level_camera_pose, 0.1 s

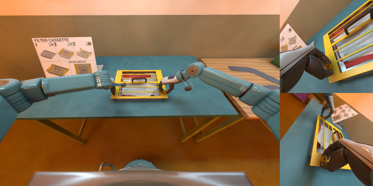R 164 462 405, 1 100 0, -89 0 46, 17, tips 15 30 124, 24 63 125, 5 61 124. L -173 463 402, 0 100 0, 28 0 -96, 17, tips 15 -28 124, 23 -60 125, 5 -60 125. Base. Head 0 50. Camera 522, 0 77 64, 100 0 0
R541616351501600500411500546017t500500500i500500500m500500500 L457616351500600500528500404017t500500500i500500500m500500500 B500500500 E500500

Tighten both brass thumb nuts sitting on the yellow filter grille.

R541616351500600500435500576002t502517494i498491497m500493497 L457616351500600500490500400002t502481493i498511496m500509496 E499500
